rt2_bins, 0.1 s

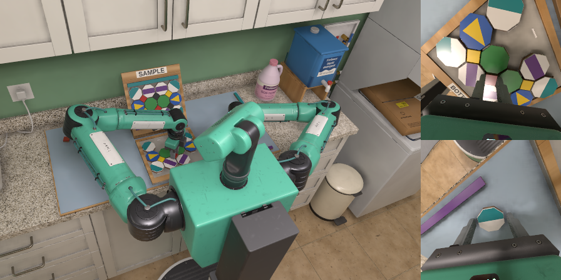R 474 -260 32, 0 0 -100, 43 90 0, 68. L 491 5 50, 0 1 -100, 71 -70 0, 24. Base. Camera -412 373 1207, 59 -35 -73, -41 -91 11

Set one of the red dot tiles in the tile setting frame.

0 128 128 128 128 128 128 144 128 128 128 128 128 128 165 128 128 128
